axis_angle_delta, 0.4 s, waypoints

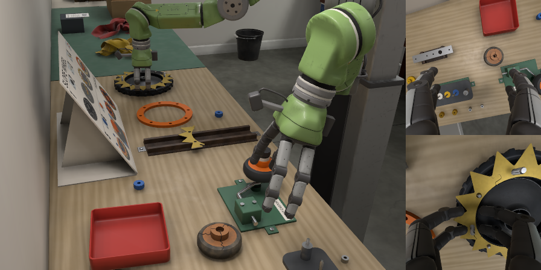R 472 -372 841, 1 -2 -100, -17 -99 2, 23, tips 18 -22 130, 18 18 130, -18 17 130, -18 -18 129. L 399 527 1030, 32 -1 -95, -26 -96 -8, 126, tips 18 74 147, 18 -74 147, -18 -74 147, -18 74 147. Base. Camera 677 1061 1438, -25 -84 -48, -96 28 1

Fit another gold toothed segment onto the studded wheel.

right position: 0.0 0.1 0.0; rotation: 0.02 -0.17 -0.99 0.5; gripper: 3.4; thumb: 0.0 -0.3 0.0; index: 0.0 0.6 0.0; middle: 0.0 0.7 0.0; ring: 0.0 -1.0 0.2
left position: 0.0 0.1 0.0
base: 0.0 0.0 0.0
